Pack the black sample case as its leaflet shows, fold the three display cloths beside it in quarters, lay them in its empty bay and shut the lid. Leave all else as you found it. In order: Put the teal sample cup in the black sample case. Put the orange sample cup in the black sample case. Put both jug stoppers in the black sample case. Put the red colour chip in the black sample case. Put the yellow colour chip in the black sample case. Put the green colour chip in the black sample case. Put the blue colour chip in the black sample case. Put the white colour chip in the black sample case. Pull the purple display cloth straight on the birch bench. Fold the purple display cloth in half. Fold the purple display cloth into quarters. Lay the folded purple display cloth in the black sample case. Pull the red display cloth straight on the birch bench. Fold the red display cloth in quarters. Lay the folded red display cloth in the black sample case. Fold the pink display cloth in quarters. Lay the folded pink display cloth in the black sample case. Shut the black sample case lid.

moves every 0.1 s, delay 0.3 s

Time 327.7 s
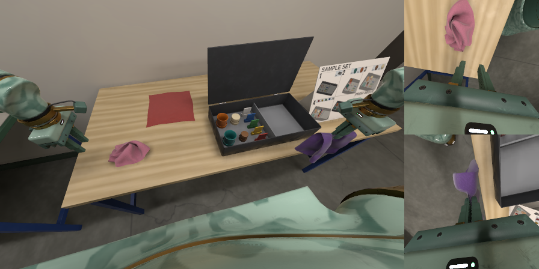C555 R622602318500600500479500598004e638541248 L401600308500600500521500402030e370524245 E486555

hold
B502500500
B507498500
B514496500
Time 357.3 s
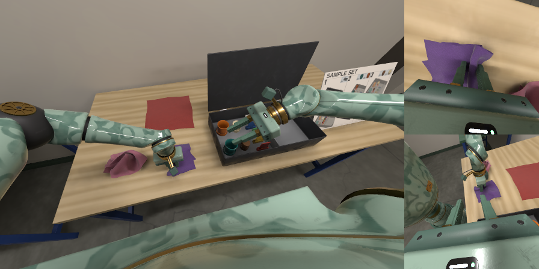C555 R524591311415550482479500598040e628543283 L468651310500600500402500480026e415552290 E486555

L499502499500500500491
L499503500500500501495
L499503500500500501495
L499502500
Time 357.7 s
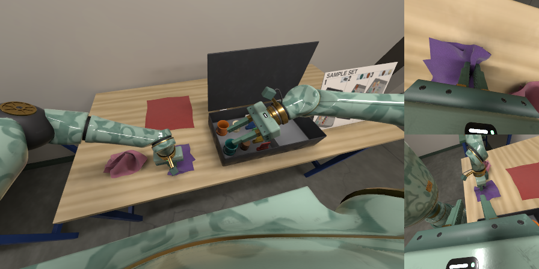C555 R524591311415550482479500598040e628543283 L468651310500600500402500479010e415551290 E486555

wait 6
L500503499
hold
hold
L499502500
hold
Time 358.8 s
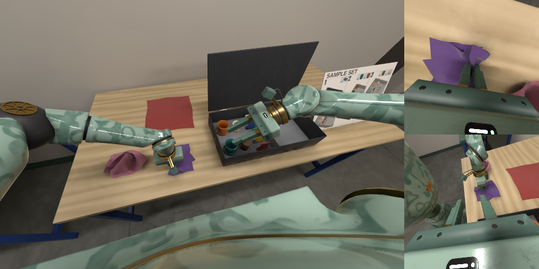C555 R524591311415550482479500598040e628543283 L468651310500600500402500479008e415551290 E486555

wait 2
L500501499
L500498499
L500494500
L500490500
L500486500
L500482500
L499479500500499500500
